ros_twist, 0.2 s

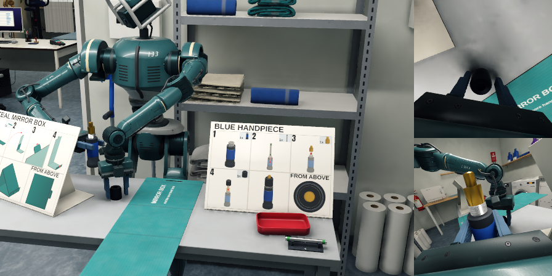R 433 -83 147, 43 90 0, 90 -43 0, 42. L 557 32 20, -1 0 -100, -57 82 1, 54. Base. Camera 2028 553 745, -94 -13 -32, -14 99 1

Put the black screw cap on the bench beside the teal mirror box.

right_twist: {linear: {x: 0.000, y: 0.000, z: 0.000}, angular: {x: 0.00, y: 0.00, z: 0.00}}
right_gripper: {position: 0.032}
left_twist: {linear: {x: -0.002, y: -0.001, z: 0.015}, angular: {x: 0.00, y: 0.00, z: 0.00}}
left_gripper: {position: 0.054}
cmd_vel: {linear: {x: 0.000, y: 0.000}, angular: {z: 0.00}}
